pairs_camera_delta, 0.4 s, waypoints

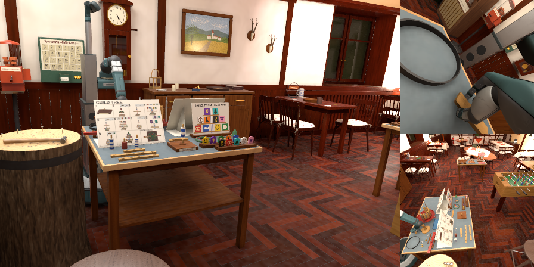R -634 -67 2257, 12 91 40, -70 -21 69, 12, tips 15 28 125, 15 66 126, 7 44 74. Base. Camera 1311, 5 -97 -25

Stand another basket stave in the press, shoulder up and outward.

position x=-9 y=-24 z=-17 rotation rx=+0.8 ry=+0.5 rz=-1.1 grip=-12 thumb thumb_x=+1 thumb_y=+3 thumb_z=-1 index index_x=+1 index_y=-3 index_z=-1 middle middle_x=+0 middle_y=+0 middle_z=-2
